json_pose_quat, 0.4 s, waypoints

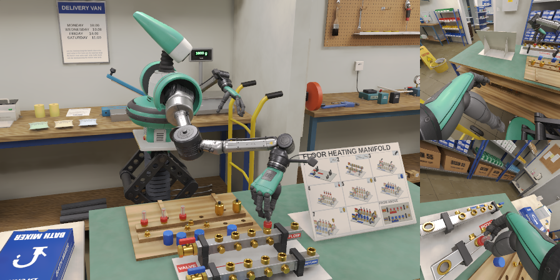R 174 -767 146, -1 0 -100, -85 -52 1, 6, tips 13 35 124, 24 58 125, 6 54 125, -10 42 56, -22 42 51. L 336 22 263, -39 -38 -84, -66 75 -3, 96, tips 15 12 123, 21 -106 124, 4 -106 125, -13 -107 122, -28 -104 102. Base. Camera -313 -1709 724, 29 90 -31, 95 -30 1
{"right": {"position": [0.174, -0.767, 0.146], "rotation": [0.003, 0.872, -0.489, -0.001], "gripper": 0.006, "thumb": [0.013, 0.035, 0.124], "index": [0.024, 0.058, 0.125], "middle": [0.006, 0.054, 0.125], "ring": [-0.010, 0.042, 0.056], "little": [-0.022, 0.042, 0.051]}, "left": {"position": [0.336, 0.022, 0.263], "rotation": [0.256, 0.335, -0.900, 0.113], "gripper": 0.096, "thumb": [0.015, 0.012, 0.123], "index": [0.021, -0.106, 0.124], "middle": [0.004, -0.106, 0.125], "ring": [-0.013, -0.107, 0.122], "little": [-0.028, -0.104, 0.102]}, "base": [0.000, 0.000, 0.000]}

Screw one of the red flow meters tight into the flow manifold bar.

{"right": {"position": [0.174, -0.768, 0.146], "rotation": [0.001, 0.938, -0.346, -0.004], "gripper": 0.008, "thumb": [0.013, 0.034, 0.124], "index": [0.024, 0.060, 0.125], "middle": [0.006, 0.055, 0.125], "ring": [-0.010, 0.041, 0.057]}, "left": {"position": [0.336, 0.021, 0.263]}, "base": [-0.001, 0.000, -0.001]}
